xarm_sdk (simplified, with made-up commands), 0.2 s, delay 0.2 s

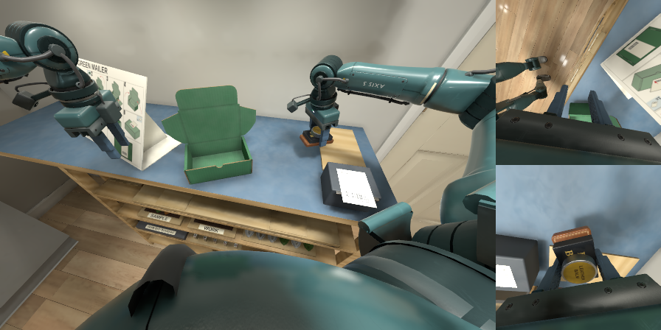R 445 -423 91, -3 -21 -98, 99 -17 0, 57. L 521 152 163, 1 0 -100, 95 -31 1, 39. Base. Head -22 46. Camera 104 -30 430, 65 -26 -72, -37 -93 0
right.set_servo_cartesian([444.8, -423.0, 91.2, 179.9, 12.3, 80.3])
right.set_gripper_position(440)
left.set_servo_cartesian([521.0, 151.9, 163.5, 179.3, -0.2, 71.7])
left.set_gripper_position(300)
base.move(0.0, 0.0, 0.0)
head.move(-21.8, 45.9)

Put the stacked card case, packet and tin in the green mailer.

right.set_servo_cartesian([416.4, -314.7, 97.9, 180.2, 12.0, 80.4])
right.set_gripper_position(380)
left.set_servo_cartesian([520.9, 152.0, 163.5, 179.2, -0.2, 71.7])
base.move(-0.1, 0.0, 0.0)
head.move(-21.6, 45.8)
